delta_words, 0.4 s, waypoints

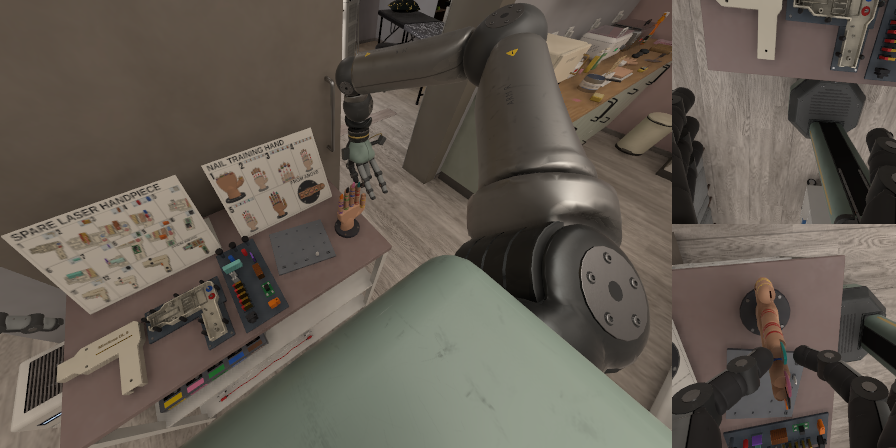R 78 509 557, 9 99 -14, 56 -16 -81, 15, tips 0 -18 145, 23 97 134, 0 15 146, -23 95 136. L -491 355 37, 0 100 0, 82 0 57, 126, tips 0 76 145, 23 -74 147, 0 -74 147, -23 -74 147. Base. Head -35 53. Camera 746, 0 80 60, 100 0 0

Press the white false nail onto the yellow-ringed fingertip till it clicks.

R up 11 close 3t500502500i500505496m500499500r500507494 L right 0 tipaway 0 B500500500
